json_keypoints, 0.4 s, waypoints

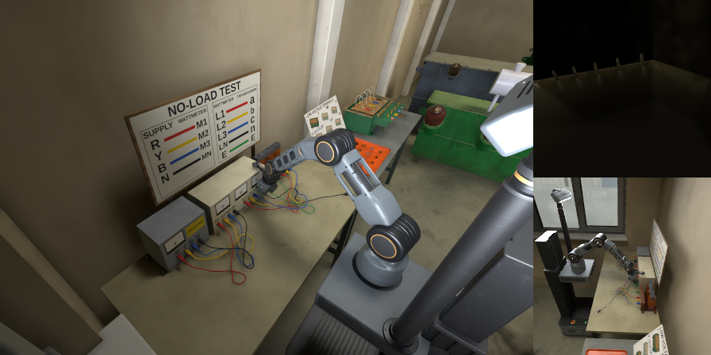R 625 -105 62, 36 0 -93, -1 -100 0, 11. Base. Camera 66 616 872, 47 -63 -62, -79 -61 2
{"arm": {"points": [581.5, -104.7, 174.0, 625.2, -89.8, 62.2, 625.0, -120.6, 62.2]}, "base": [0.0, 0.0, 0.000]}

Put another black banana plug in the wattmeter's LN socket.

{"arm": {"points": [583.9, -104.2, 173.3, 629.2, -94.8, 62.1, 629.0, -114.8, 62.1]}}
